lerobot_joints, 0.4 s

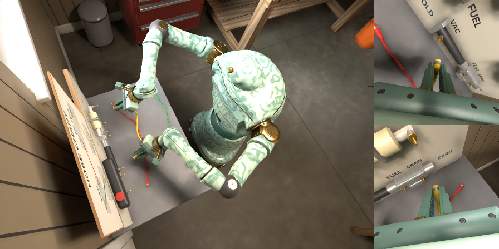R joints 133 30 -107 96 -139 94 58, 686 -171 150, 64 -20 -74, -29 -96 0, 12. L joints 117 28 -93 100 -148 82 95, 684 70 113, 71 -14 -69, 39 -74 55, 12. Torso joints 155. Base. Camera 706 325 1134, -27 -27 -93, -89 43 13
{"right_j1.pos": 133.4, "right_j2.pos": 29.5, "right_j3.pos": -107.0, "right_j4.pos": 96.0, "right_j5.pos": -139.2, "right_j6.pos": 93.9, "right_j7.pos": 57.8, "right_grip.pos": 11, "left_j1.pos": 117.5, "left_j2.pos": 28.1, "left_j3.pos": -93.4, "left_j4.pos": 100.0, "left_j5.pos": -147.7, "left_j6.pos": 81.5, "left_j7.pos": 95.0, "left_grip.pos": 11, "t1.pos": 155.0, "forward.pos": 0.0, "left.pos": 0.0, "turn_left.pos": 0.0}

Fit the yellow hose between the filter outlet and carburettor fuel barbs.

{"right_j1.pos": 134.6, "right_j2.pos": 34.9, "right_j3.pos": -103.3, "right_j4.pos": 96.5, "right_j5.pos": -133.4, "right_j6.pos": 87.2, "right_j7.pos": 45.7, "right_grip.pos": 0, "left_j1.pos": 106.7, "left_j2.pos": 22.4, "left_j3.pos": -88.7, "left_j4.pos": 96.4, "left_j5.pos": -153.4, "left_j6.pos": 63.0, "left_j7.pos": 99.0, "left_grip.pos": 1, "t1.pos": 155.5, "forward.pos": 0.0, "left.pos": -0.1, "turn_left.pos": 0.0}
